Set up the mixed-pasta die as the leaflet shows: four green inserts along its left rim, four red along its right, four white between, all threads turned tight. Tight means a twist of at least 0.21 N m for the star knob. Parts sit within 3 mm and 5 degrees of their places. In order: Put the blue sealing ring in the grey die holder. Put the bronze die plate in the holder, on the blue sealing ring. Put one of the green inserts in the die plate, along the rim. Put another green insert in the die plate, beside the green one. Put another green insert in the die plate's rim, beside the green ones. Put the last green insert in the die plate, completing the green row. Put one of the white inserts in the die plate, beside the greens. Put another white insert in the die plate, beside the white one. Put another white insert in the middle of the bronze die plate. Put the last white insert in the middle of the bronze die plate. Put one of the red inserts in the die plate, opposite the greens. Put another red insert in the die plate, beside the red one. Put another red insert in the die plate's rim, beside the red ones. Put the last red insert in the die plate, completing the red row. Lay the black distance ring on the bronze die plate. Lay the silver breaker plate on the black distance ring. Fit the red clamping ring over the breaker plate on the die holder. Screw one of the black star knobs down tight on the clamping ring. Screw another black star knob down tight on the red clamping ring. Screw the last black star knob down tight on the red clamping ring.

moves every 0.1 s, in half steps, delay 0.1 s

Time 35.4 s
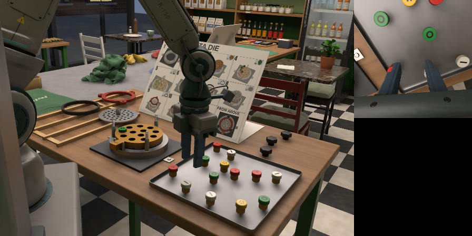C520 R510593424500600500556500417038e454467416

R555494491500482500500e526514506
R559494490500480500500
R549502493500484500500
R530510494500490500500
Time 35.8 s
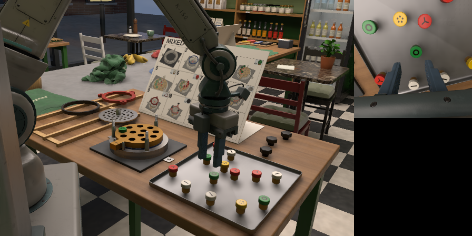C520 R522592422499600500566500425038e461471417

R513508498
R503502500500498497500
hold
R499500498500500500500
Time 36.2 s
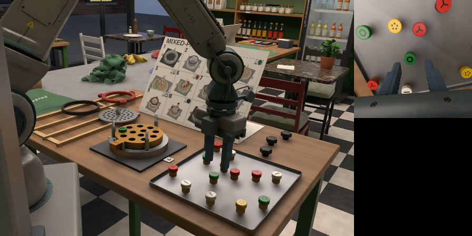C520 R523593422500600500568500426038e462472417

hold
R500500500
hold
hold
R499518506
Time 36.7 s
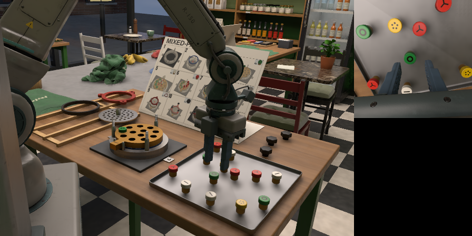C520 R523593422500600500568500426038e463472417

R498534511
R497542510
R498538504
R500522500
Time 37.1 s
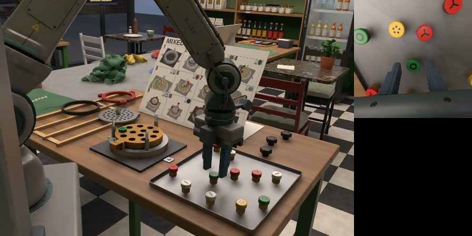C520 R523601423500600500568500426038e467476420

hold
hold
R499498498500500500462
hold
